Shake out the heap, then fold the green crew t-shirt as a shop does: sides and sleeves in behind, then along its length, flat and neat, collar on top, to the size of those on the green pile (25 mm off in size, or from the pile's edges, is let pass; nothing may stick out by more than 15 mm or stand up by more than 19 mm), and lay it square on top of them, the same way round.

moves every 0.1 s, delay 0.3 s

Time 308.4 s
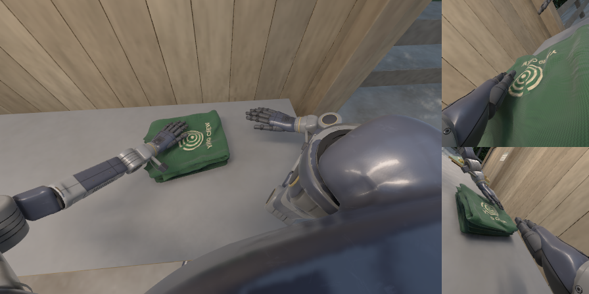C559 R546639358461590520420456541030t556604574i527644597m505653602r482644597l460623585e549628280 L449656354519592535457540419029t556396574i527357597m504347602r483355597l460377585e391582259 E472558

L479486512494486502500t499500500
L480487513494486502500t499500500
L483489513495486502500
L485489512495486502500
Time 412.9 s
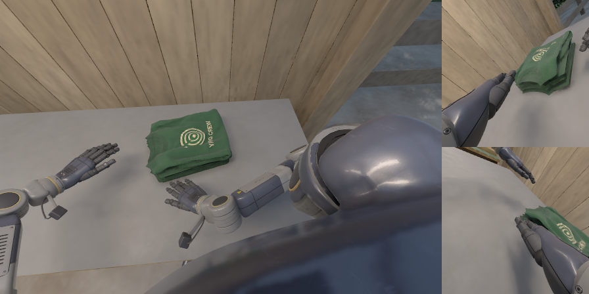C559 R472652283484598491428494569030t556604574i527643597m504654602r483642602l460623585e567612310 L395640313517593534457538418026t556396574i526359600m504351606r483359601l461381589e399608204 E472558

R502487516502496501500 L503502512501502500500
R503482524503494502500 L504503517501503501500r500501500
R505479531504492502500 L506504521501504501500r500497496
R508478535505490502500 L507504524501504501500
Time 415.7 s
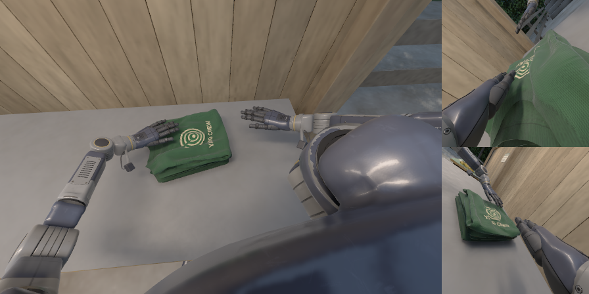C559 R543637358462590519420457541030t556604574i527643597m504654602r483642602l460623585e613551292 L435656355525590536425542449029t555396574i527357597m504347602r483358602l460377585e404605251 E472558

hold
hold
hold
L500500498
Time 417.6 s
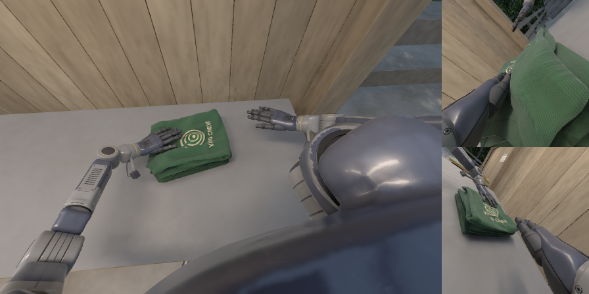C559 R548639359461590520420456541030t556604574i527643597m504654602r483642602l460623585e614552290 L438663351525590536425542449029t555396574i527357597m504347602r483358601l460377585e406609248 E472558

L505500483r500499498
L505500483r500499497
L505500483r500499496e499504485
L505500483r500495491e499503486
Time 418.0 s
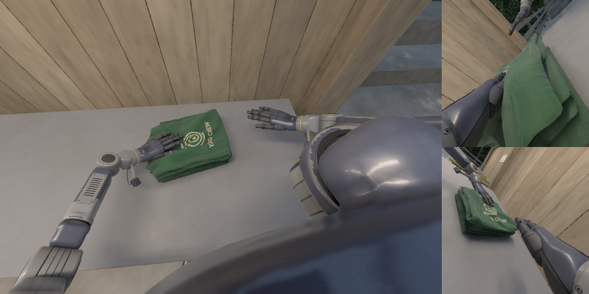C559 R548639359461590520420456541030t556604574i527643597m504654602r483642602l460623585e614552290 L440663344525590536425542449029t555396574i527357597m504347602r482357600l460377585e406612240 E472558

L504500483t502501500r500497494
L504500483r500499500
L505500483t503501501r500500501
L505500484t504502501r500501503
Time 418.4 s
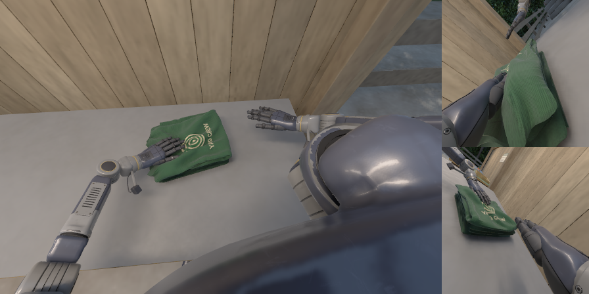C559 R548638359461590520420456541030t556604574i527643597m504654602r483642602l460623585e614552290 L442663337525590536425542449029t554395574i527357597m504347602r482355596l460377585e406615233 E472558

L505500484
L504500484
L505500483t503501500
L504500483e505503485
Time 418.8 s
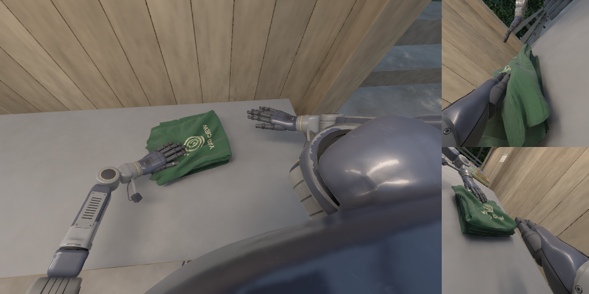C559 R548639359461590520420456541030t556604574i527643597m504654602r483642602l460623585e613552290 L444663330526590536425542449029t555396575i527357597m504347602r482354596l460377585e408617226 E472558

L505500483t503501500r500500499e505502485
L505499483
R499499499 L505498483r500500499
L504498484r500500501
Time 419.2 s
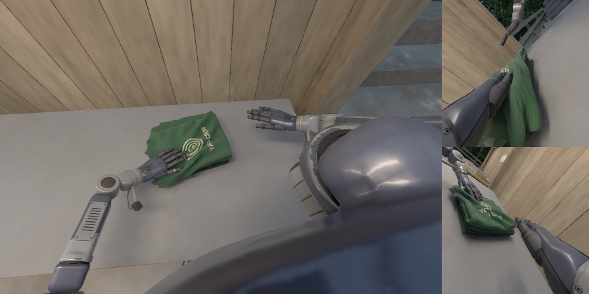C559 R548639359461590520420456541030t556604574i527643597m504654602r483642602l460623585e613552290 L446663324525590536425542449030t557397575i527356596m504347602r482355598l460377585e411619219 E472558

L503497486t500500499r500500501
L501495487
L498493489t500500499r500499498
L496491490t499500500r500498497
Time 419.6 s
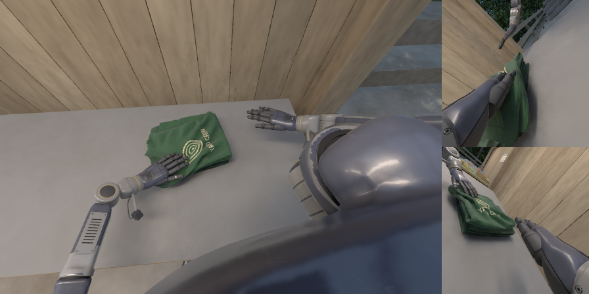C559 R548639359461590520420456541030t556604574i527643597m504654602r483642602l460623585e613552290 L449663317525590536425542449030t557397575i527356596m504347602r482354597l460377585e415621212 E472558

L494488491r500498498
L493486492r500499498
L492486493r500498498
L491487495t500499500r500500499
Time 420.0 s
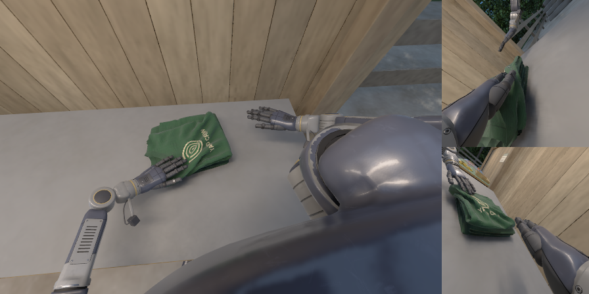C559 R548639359461590520420456541030t556604574i527643597m504654602r483642602l460623585e613552290 L448659313525590536425542449030t556397574i527357597m504347602r482356599l460377585e416621208 E472558

L493489497
L495492498r500501501
hold
L499499499
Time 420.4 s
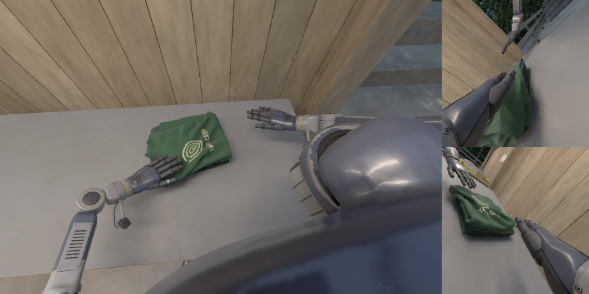C559 R548639359461590520420456541030t556604574i527643597m504654602r483642602l460623585e613552290 L444654310525590536425542449030t556396574i527357597m504347602r482355597l460377585e414619205 E472558

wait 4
L499500498
hold
hold
hold
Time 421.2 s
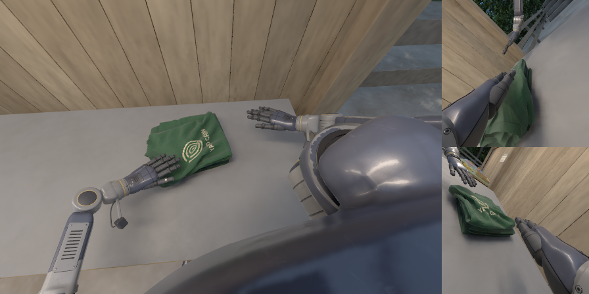C559 R548639359461590520420456541030t556604574i527643597m504654602r483642602l460623585e613552290 L443652310526590536425542449029t556396574i527357597m504347602r482355598l460377585e413619205 E472558

L498494500499498499500e495498499
L496488501499495499500
L494482503498492500500
L492477506497489501500
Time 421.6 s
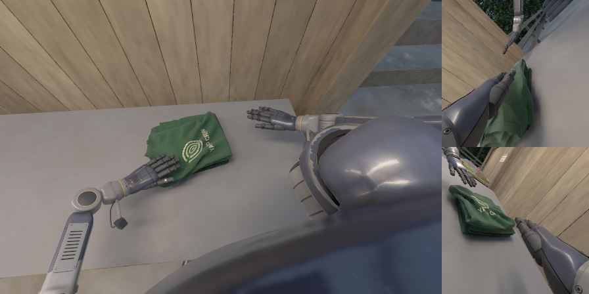C559 R548639359461590520420456541030t556604574i527643597m504654602r483642602l460623585e613552290 L443652310526590536425542449029t556396574i527357597m504347602r482355598l460377585e413619205 E472558

L490474509496487501500
L488473511496485500500
L488477512495484500500
L487482513495484500500
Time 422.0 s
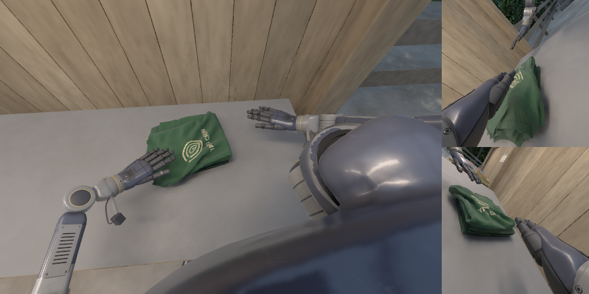C559 R548638359461590520420456541030t556604574i527643597m504654602r483642602l460623585e613552290 L440644313520591535433539437029t556396574i527357597m504347602r482355598l460377585e411617204 E472558

L487485515495485500500
L487488517495485500500
L487490519495484499500
L487491520495484499500
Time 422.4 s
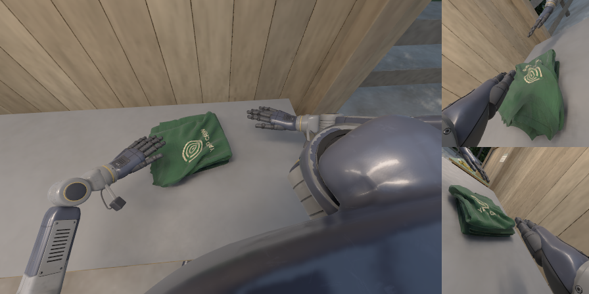C559 R548638359461590520420456541030t556604574i527643597m504654602r483642602l460623585e613552290 L434634319512594532450533420029t556396574i527357597m504347602r482355598l460377585e407615208 E472558

L486491522495485500500e488492527
L485492524495485500500e488489530
L485493526495484500500e491489532
L486495526495485500500e493489533
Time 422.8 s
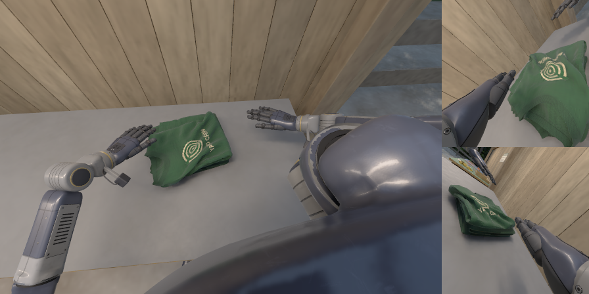C559 R548638359461590520420456541030t556604574i527643597m504654602r483642602l460623585e613552290 L428630327506596526470526408029t556396574i527357597m504347602r482355598l460377585e404614218 E472558

L487496525496486500500e494489531
L488497523497488500500
L491498517497491500500
L494498511498494500500
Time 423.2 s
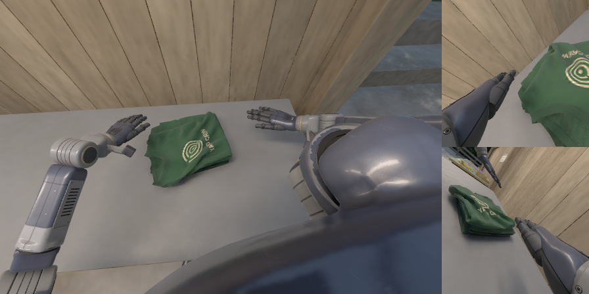C559 R548639359461590520420457541030t556604574i527643597m504654602r483642602l460623585e614552290 L421628339501598518492518402029t556396574i527357597m504347602r482355598l460377585e399609231 E472558

L497499505
hold
hold
hold
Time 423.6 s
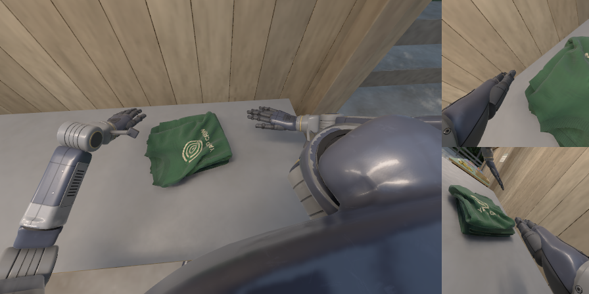C559 R548638359461590520420456541030t556604574i527643597m504654602r483642602l460623585e614552290 L418627346499599514504514401029t556396574i527357597m504347602r482355598l460377585e398605241 E472558

Lt503502501i500501502
Lt519519512i498509511m500506507r500502502
Lt521548530i496521519m500517515r502511510l502503504
Lt499575544i495528521m500533520r504523518l505507508
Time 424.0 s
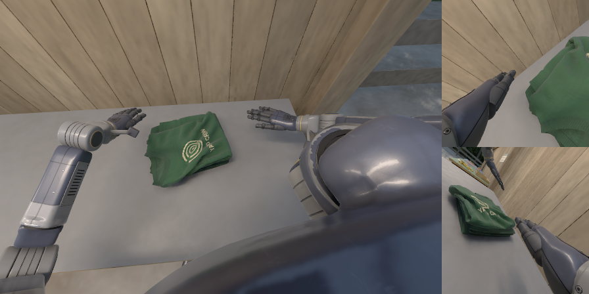C559 R548638359461590520420456541030t556604574i527643597m504654602r483642602l460623585e614552290 L418627346499599514504514401029t556396574i527357597m504347602r482355598l460377585e398605242 E472558

Lt456588539i496525515m500535516r504530519l508513513
Lt446569520i498516508m500525508r503520511l509515513
Lt459539504m500513502r502515506l506510508
Lt483518497m500507500l503506504
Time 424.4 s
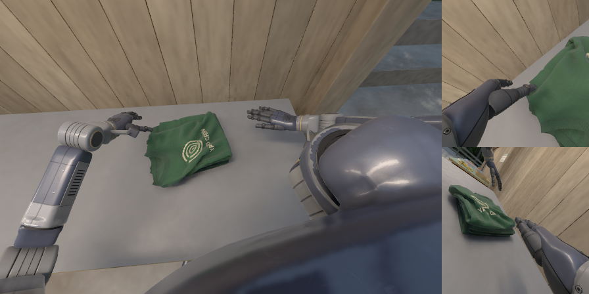C559 R548638359461590520420456541030t556604574i527643597m504654602r483642602l460623585e613552290 L418627346499599514504514401063t571456613i522383619m504373621r485373612l464382591e398605242 E472558

Lt490507498
Rt503498501i500498502m501499501r500501498
Rt518481512i498490510m500493507
Rt521452530i497481518m500481516r501496504l502497504 Ll500501501
